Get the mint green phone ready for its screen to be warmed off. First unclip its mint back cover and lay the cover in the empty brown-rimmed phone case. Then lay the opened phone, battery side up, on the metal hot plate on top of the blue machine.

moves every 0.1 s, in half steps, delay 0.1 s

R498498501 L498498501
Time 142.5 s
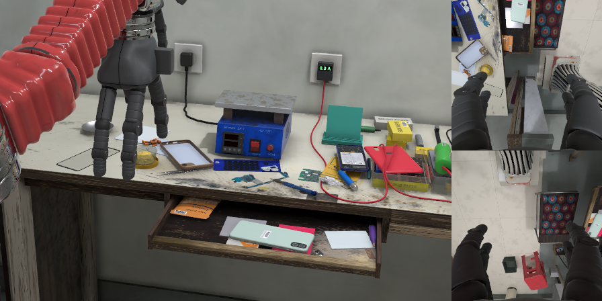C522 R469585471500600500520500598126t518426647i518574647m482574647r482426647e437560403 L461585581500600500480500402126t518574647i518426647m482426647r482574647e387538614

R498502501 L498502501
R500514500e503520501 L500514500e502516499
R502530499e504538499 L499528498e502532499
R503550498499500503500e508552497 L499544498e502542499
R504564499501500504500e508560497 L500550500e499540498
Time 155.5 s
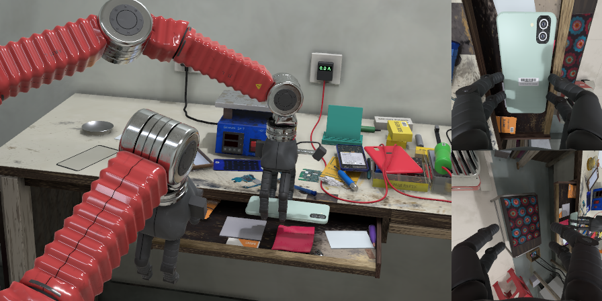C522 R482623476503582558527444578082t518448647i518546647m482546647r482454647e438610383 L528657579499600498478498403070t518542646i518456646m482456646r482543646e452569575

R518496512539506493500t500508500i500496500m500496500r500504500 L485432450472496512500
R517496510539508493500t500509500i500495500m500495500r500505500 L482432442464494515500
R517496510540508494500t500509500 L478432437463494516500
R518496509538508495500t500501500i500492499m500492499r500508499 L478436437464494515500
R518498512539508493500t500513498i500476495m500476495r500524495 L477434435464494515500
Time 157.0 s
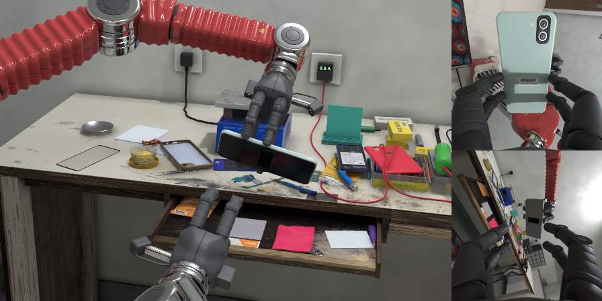C522 R499619486526490596520403484057t518463647i518536647m482536647r482464647e416654393 L512608529471552420509418444070t518542646i518455646m482456646r482542646e448566579

R519496516539506493500 L477480438480498509500
R518496519539506493500e477524596 L477500438
R518488529531506496500 L478514440
R518480544 L478522440
R516478540 L481518452
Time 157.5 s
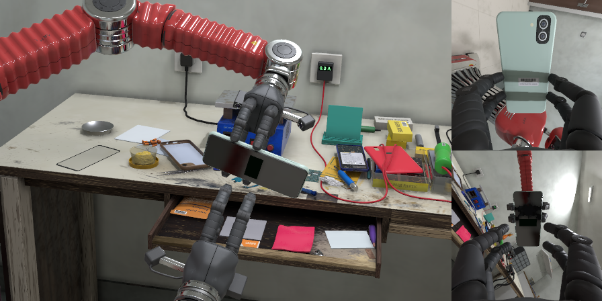C522 R504617491529459587514412454057t518463647i518536647m482536647r482464647e411661414 L507606512470541414514412454070t518542646i518455646m482456646r482542646e446566582

R506486523 L488508476
hold
hold
hold
hold
hold
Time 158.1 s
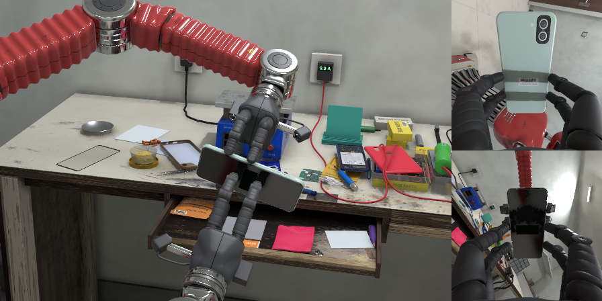C522 R506616495530460587514412454057t518463647i518536647m482536647r482464647e413659418 L505609507470541414514412454070t518542646i518455646m482456646r482542646e446566582

R497494499
hold
R497494499
hold
hold
R500494510500502500500
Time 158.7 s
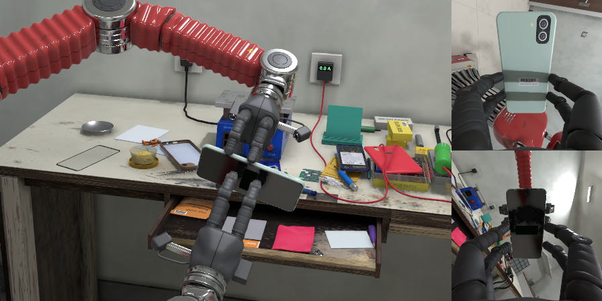C522 R506615495530460587514412454057t518463647i518536647m482536647r482464647e413659418 L505609507470541414514412454070t518542646i518455646m482456646r482542646e446566582

R501490519
R503486525500502500500
R503488522
R501490516
R501492512
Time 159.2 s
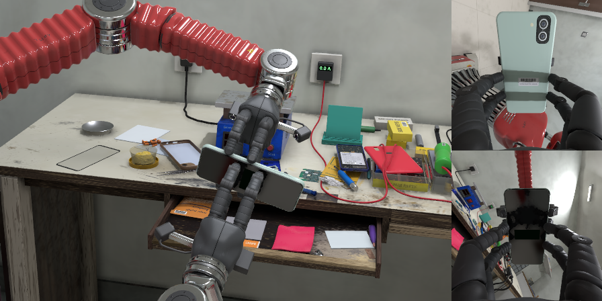C522 R507613500531460586514412454057t518463647i518536647m482536647r482464647e414658420 L505609507470541414514412454070t518542646i518455646m482456646r482542646e446566582

R501492509
R501492509
hold
R498496504
hold
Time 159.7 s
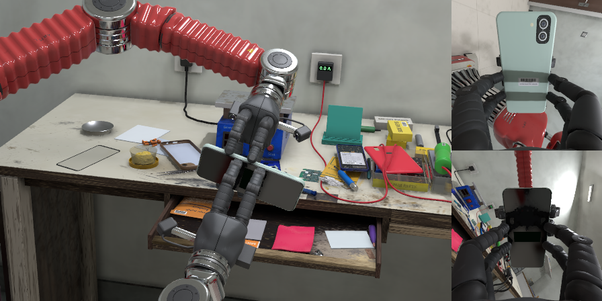C522 R507612502531459586514412454057t518463647i518537647m482536647r482464647e415657422 L505609508470541414514412454070t518542646i518455646m482456646r482542646e446566582

hold
Rt500504500i500496500m500496500r500504500
Rt500505500i500495500m500495500r500505500
Rt500505500m500495500r500505500
Rt500505500i500500499m500500499r500501500
Rt500506500
Rt500507498i500489498m500489498r500511498
Rt500521493i500468491m500467491r500531490
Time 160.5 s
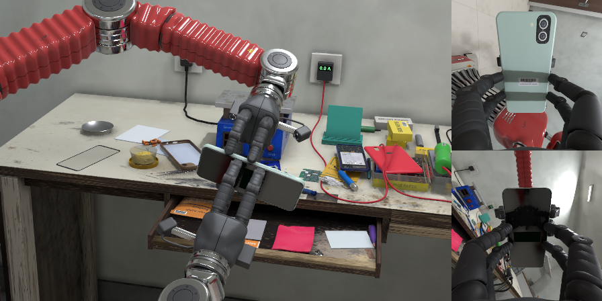C522 R507613502531460586514412454052t518469647i518537646m482537646r482466647e415657422 L505609508470541414514412454070t518542646i518455646m482456646r482542646e446566582

Rt500534485i500450479m500450478r500548478
Rt500538483i500445474m500445473r500553473
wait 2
L498496501
L501494504
L500492507
L501492509
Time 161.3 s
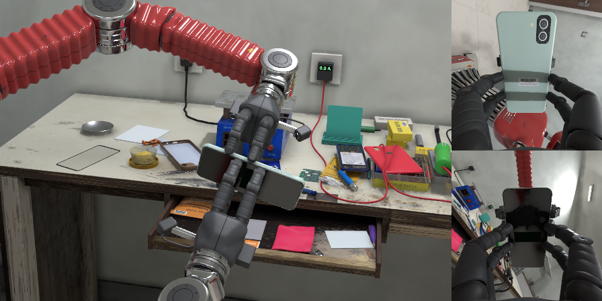C522 R508612502531459586514412454051t518469647i518537647m482536647r482466647e415657422 L505608508470541414514412454070t518542646i518455646m482456646r482542646e446566582

L501492509
L502492510
L504490512
L505490514
R498496497500500500500 L500494507
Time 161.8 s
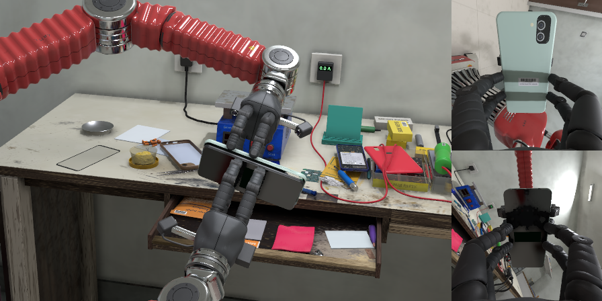C522 R507613502531460586514412454051t518469647i518537647m482536647r482466647e415657422 L506607510470541414514412454070t518542646i518455646m482456646r482542646e446566582

hold
hold
hold
L504488519
L510480539
L510478554500498500500
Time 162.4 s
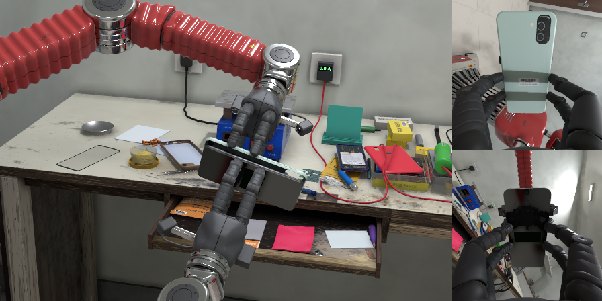C522 R507613502531460586514412454051t518469647i518537647m482536647r482466647e415657422 L507607512470541414514412454070t518542646i518455646m482456646r482542646e446566582

L502486555503496501500
L488496560509486506500
L476504568515476511500
L465508573517470515500
L462512572517470515500
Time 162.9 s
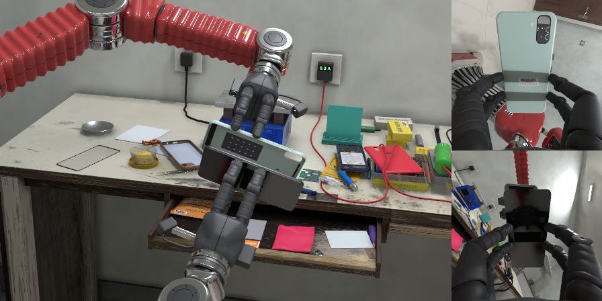C522 R508613502531460586514412454051t518469647i518537647m482536647r482466647e415657422 L506605527476545414522416450070t518542646i518455646m482456646r482542646e439565589

L460516572517470515500
L460518572519472514500
L460516572519472514500
L461516571519472514500
L461516571517472515500e431558545
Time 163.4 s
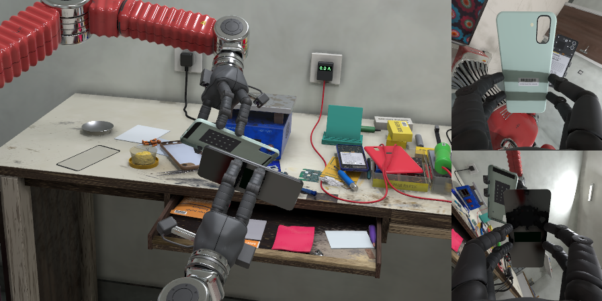C522 R507612502531460586514412454051t518469647i518537647m482536647r482466647e415657422 L497610546493556418546429447070t518542646i518455646m482456646r482542646e420568604

L460516572517472515500e438592543
L460516572519472514500
L461516571520470515500
L463518569519470516500
L462518572519470516500
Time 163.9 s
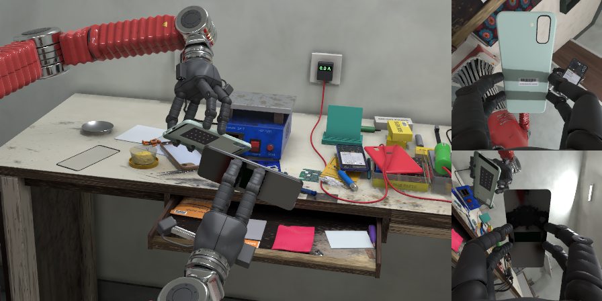C522 R507612502531460586514412454051t518469647i518537647m482536647r482466647e415657422 L488615565506569428568444453070t518542646i518455646m482456646r482542646e405594614

L461518573520472515500
L459516575520472515500
L458516573519470516500e468522503
L459516575519470516500e463508506
L459516575520472515500e460496508
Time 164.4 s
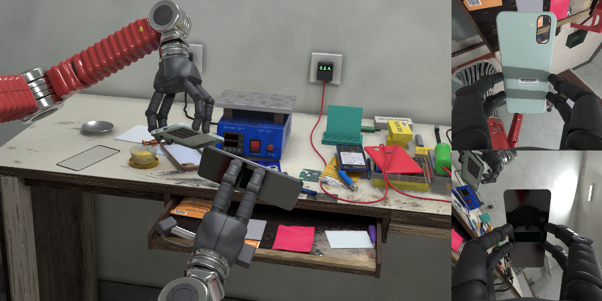C522 R508613502531460586514412454051t518469647i518537647m482536647r482466647e415657422 L479621583514580442586461466070t518542646i518456646m482456646r482542646e399613613

L459516575520472515500e460492508
L460518572520470515500e460488508
L461516571519470516500e464486508
L461516571519472516500e466486507
L462516572520472515500e466482507
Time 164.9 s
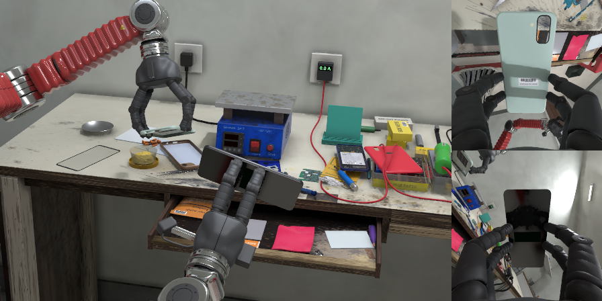C522 R507612502531460586514412454051t518469647i518537647m482536647r482466647e415657422 L469627603516590461596477486070t518542646i518456646m482456646r482542646e388612614

L462516572520470515500e466476507
L461516571520470515500e467476506
L462518572519470516500e473480504
L462518572519470516500e480488502
L464518571520470515500e484492501
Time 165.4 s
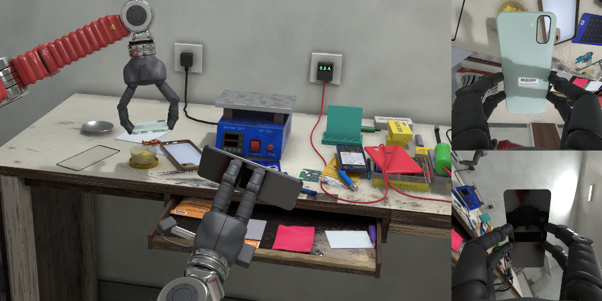C522 R507612502531460586514412454051t518469647i518537647m482536647r482466647e415657422 L460632622511597480599490510070t518542646i518456646m482456646r482542646e380607616

L465518568519470514500
L465518568519472514500
L466516567517472515500
L478510542511482509500
L491502516
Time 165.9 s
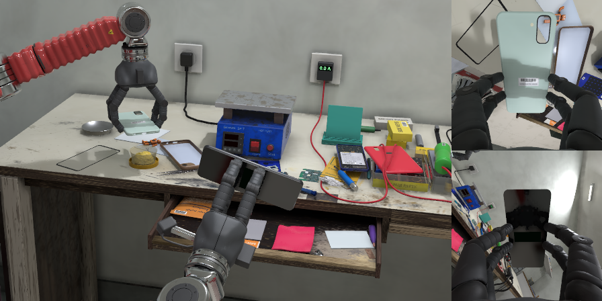C522 R507612502531460586514412454051t518469647i518537647m482536647r482466647e415657422 L451637641501600498594499535070t518542646i518456646m482456646r482542646e377606616

hold
hold
L531506506t500466491i500549485m500551483r500449482
L563516510t500473495i500539491m500542489r500458488
L581520512500502500500t500480497i500529495m500532494r500467493
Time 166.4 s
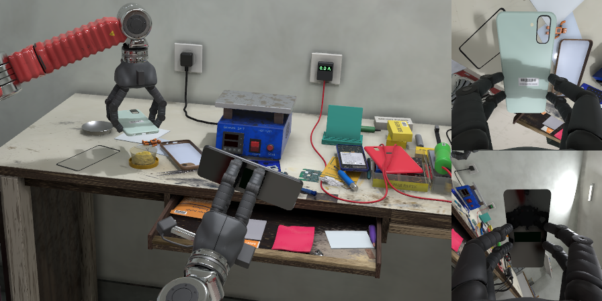C522 R507612502531460586514412454051t518469647i518537647m482536647r482466647e415657422 L452639643500600500593500538070t518542646i518455646m482456646r482542646e379605616

L581520512t500485499i500523498m500526497r500474496
L577518513500502500500t500488499i500519498m500522497r500478497
L572520513t500489500i500516499m500519498r500480498
L557524512t500491499i500514499m500517498r500482498
L540528512t500492500i500512500m500516499r500484499
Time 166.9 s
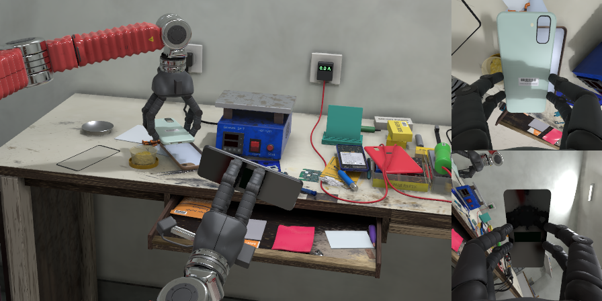C522 R507612502531460586514412454051t518469647i518537647m482536647r482466647e415657422 L473645646499600499593502536072t518543646i518455646m482455646r482543647e398595615

L530530511i500511499m500514499r500485498
L523530508t500493499
L516524506i500510499m500513499r500486498
L508520504i500510500r500486499
L503516501t500494500i500509500r500487499
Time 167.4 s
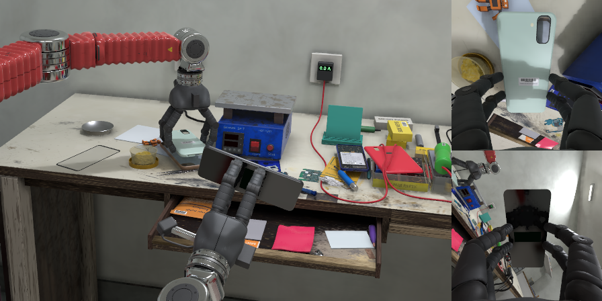C522 R508613502531460586514412454051t518469647i518537647m482536647r482466647e415657422 L481653649499600499593501536073t518543646i518454646m482455646r482544647e407591613

L498512501m500512499
L498506501
hold
hold
hold
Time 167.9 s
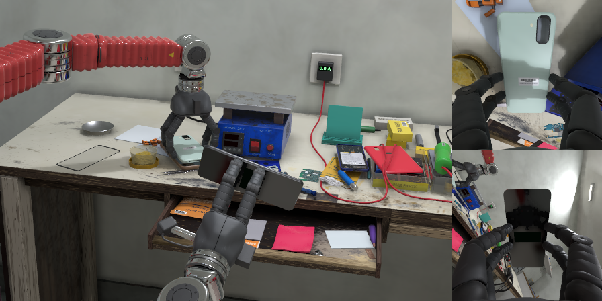C522 R507612502531460586514412454051t518469647i518537647m482536647r482466647e415657422 L481656649499600500593501536073t518543647i518454647m482455646r482544646e408591613

L497500499t500495500i500508500m500511500r500489500
L498502497i500507500m500510500
L498504497t500496500i500506500r500490500
L499502498m500509500
hold
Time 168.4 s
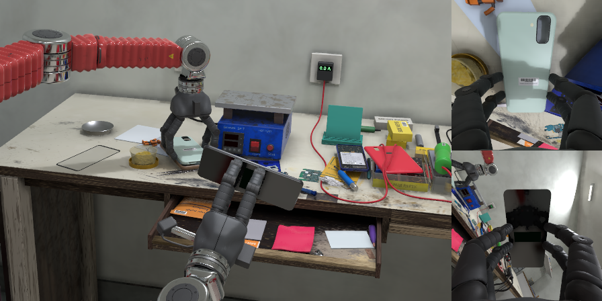C522 R507612502531460586514412454051t518469647i518537647m482536647r482466647e415657422 L481657649499600500593501536074t518543647i518454647m482455647r482544647e408592613

Lr500491499
Li500505500
hold
L498500501t500497500i500504500m500507500r500493500
Lt500499500i500502500m500502500r500498500
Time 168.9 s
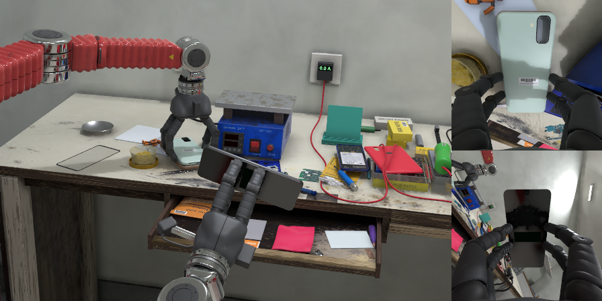C522 R507612502531460586514412454051t518469647i518537647m482536647r482466647e415657422 L481657649499600499593501536074t518544647i518454647m482455647r482544647e408592613

Lt500501500i500499500m500499500r500501500
hold
Lt500501500i500499500m500499500r500501500
Lt500501500i500499500m500499500r500501500
Lt500502500i500498500m500498500r500502500
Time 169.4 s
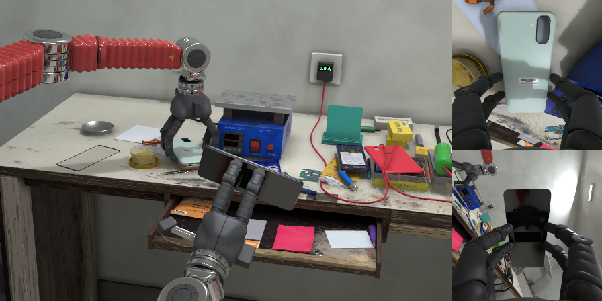C522 R507612502531460586514412454051t518469647i518537647m482536647r482466647e415657422 L481658649499600499593501536077t518545647i518452647m482453647r482545647e408592613

hold
Li500499500r500501500
Li500501500
L499496498
L499494498t500501500
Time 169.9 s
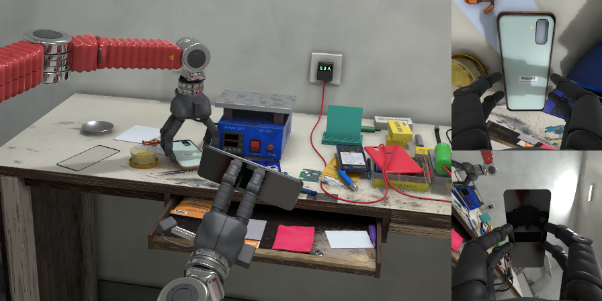C522 R507612502531460586514412454051t518469647i518537647m482536647r482466647e415657422 L481658649499600500593501536080t518547647i518451647m482451647r482547647e408592613

L497478499i500501500m500501500
L497460499
L494444495
L489436488r500501500
L485432479
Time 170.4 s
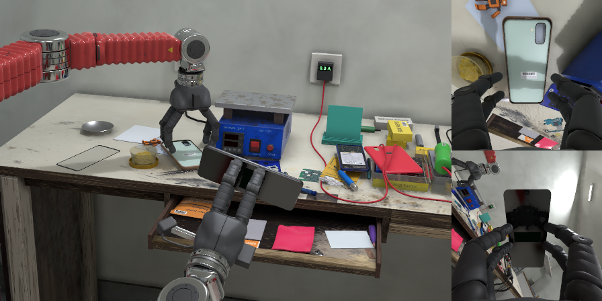C522 R507612502531460586514412454051t518469647i518537647m482536647r482466647e415657422 L481651648500600500593501536080t518548647i518452647m482452647r482547647e407591613

L484430467499502498500t500502500i500498500m500498500r500503500
L495436450499508491500t500506500i500495500m500495500r500506500
L507448437499516484500t500506500i500494500m500494500r500506500
L518458424500524478500r500505500e471528503
L525466417499526474500e478532503
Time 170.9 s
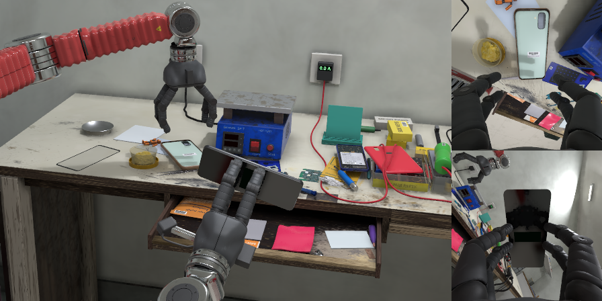C522 R507612502531460586514412454051t518469647i518537647m482536647r482466647e415657422 L480635638506600499595494531088t518552647i518448647m482448647r482552647e399595615

L529470412498528472500
L529470412496526473500
L531468411496528473500
L529470412498528472500
L528472415498526472500
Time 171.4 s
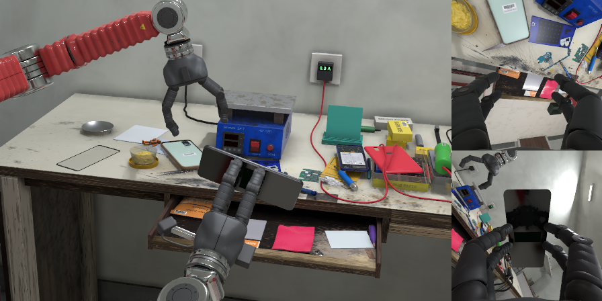C522 R507612502531460586514412454051t518469647i518537647m482536647r482466647e415657422 L488627615529596494596472507091t518554647i518446647m482446647r482554647e395601616

L527470413498526472500
L529468412498528472500
L529468412498528472500
L530470413496526473500
L530470413498526472500
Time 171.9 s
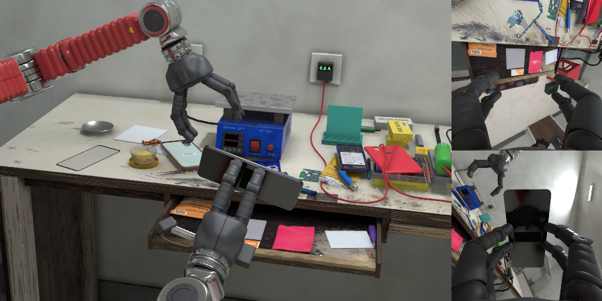C522 R507612502531460586514412454051t518469647i518537647m482536647r482466647e415657422 L496620591548586484585450485091t518554647i518446647m482446647r482554647e394603615

L528470415498528472500
L528470415498528472500e506486501
L530470413498528472500
L530470413498526472500
L530470416498526472500
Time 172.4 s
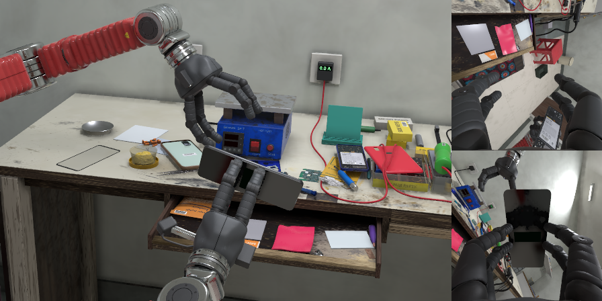C522 R507612502531460586514412454051t518469647i518537647m482536647r482466647e415656422 L505612568562572469565431468092t518554647i518446647m482446647r482554647e397599615

L531470415498526472500
L530470413498528472500
L530472413498528472500
L528474415497528471500
L523478421498524472500
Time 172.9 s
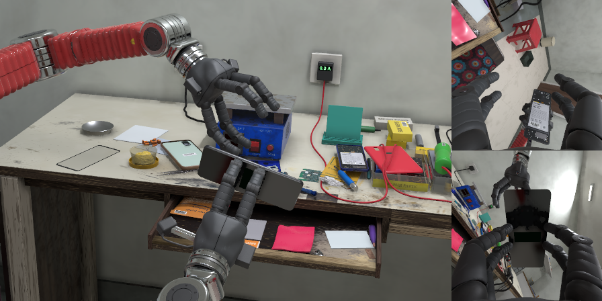C522 R507612502531460586514412454051t518469647i518537647m482536647r482466647e415657422 L513605545568556452537418456092t518554647i518446647m482446647r482554647e405591614

L515486424498520477500
L506496428499514484500
L495506433500508493500e528480488
L486514437e525488490
L481520440e522488490
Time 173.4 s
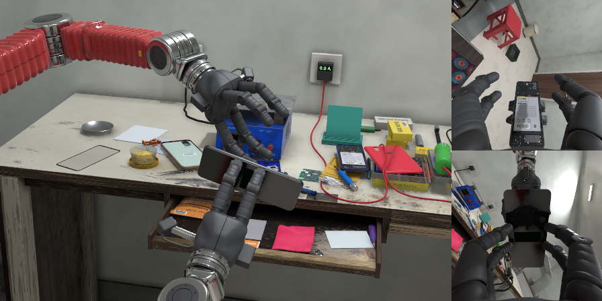C522 R507613502531460586514412454051t518469647i518537647m482536647r482466647e415657422 L517602525568544441516413453092t518554647i518446647m482446647r482554647e412583611

L478520444499500498500
L484514467
L494504487
hold
hold
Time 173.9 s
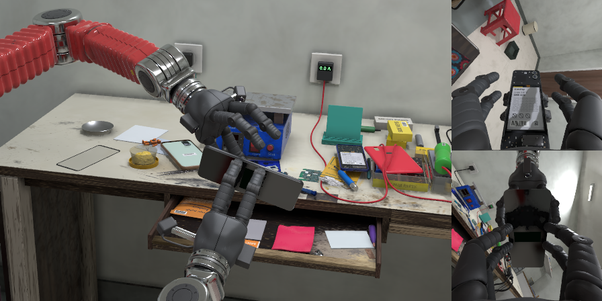C522 R507613502531460586514412454051t518469647i518537647m482536647r482466647e415657422 L513607514568544441515413453092t518554647i518446647m482446647r482554647e417580608

L497500495
L495502489
L491504484
L491504484
L493504486
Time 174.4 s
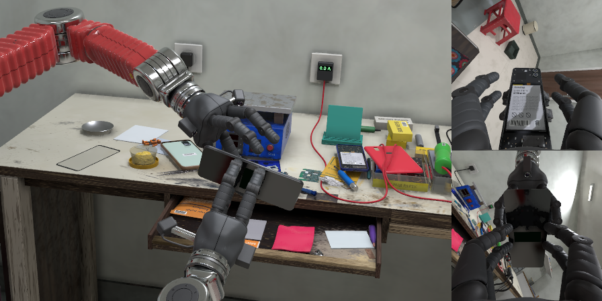C522 R507612502531460586514412454051t518469647i518537647m482536647r482466647e415657422 L512608512568544441515413453092t518554647i518446647m482446647r482554647e418580608

L494502487
L494500492
hold
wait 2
Lt500495500i500503500m500504500r500497500
Lt500492500i500507500m500507500r500494500
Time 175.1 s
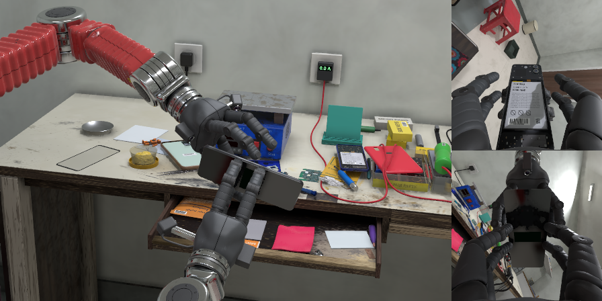C522 R507613502531460586514412454051t518469647i518537647m482536647r482466647e415657422 L512609509568544441515413453091t518554647i518446647m482446647r482554647e419579607

Lt500489500i500510500m500510500r500490500
Lt500491500i500512500m500511500r500489500
Li500511500m500511500r500488500
Lt500496500i500505500m500505500r500495500
Lt500496500i500504500m500499500r500500499
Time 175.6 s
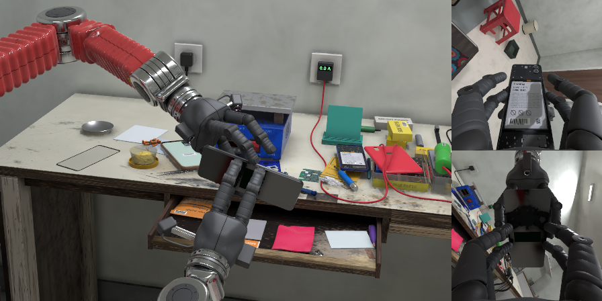C522 R507612502531460586514412454051t518469647i518537647m482536647r482466647e415657422 L512609509568544441515413453065t518541647i518460647m482458647r482542647e419579607

Lt500498500i500505500m500506500r500494500
Lt500487498i500522496m500523496r500477496
Lt500476493i500537488m500540489r500461489
Lt500476493i500535487m500542487r500459487
Lt500509501i500484503m500505500r500496500
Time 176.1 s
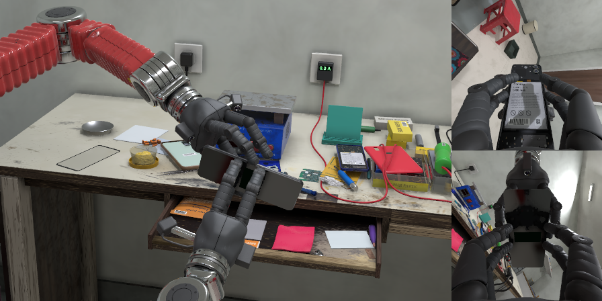C522 R507612502531460586514412454051t518469647i518537647m482536647r482466647e415657422 L512609509568544441515413453020t518522643i518486641m482459646r482540646e419579607

Lt500519505
Lm500506501
Lm500508500r500494500
Lm500509499r500493500
Lm500510499r500492500
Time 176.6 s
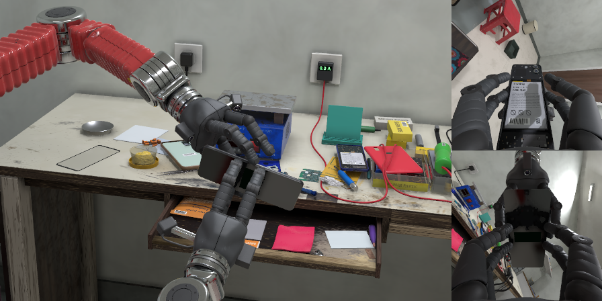C522 R507612502531460586514412454051t518469647i518537647m482536647r482466647e415657422 L512609509568544441515413453057t518537647i518464646m482458647r482541647e419579607

Lm500511499r500491500
Lm500511499r500490499
Lm500512499r500489499
Lm500513499r500488499
Rt500534485i500450477m500450477r500548477 Lm500514499r500488499
Rt500516494i500470491m500470491r500528491 Lm500515498r500487499
Rt500494499i500497499m500498499r500500499 Lr500486498
Rt500486500i500508500m500509500r500489500 Lm500516498
Rt500484500i500510500m500511499r500488499 Lm500517498r500485498
Rt500488501i500511501m500512500r500487500 Lm500518497r500485498
Rt500497500i500505500m500505500r500495500 Lm500519497r500484498
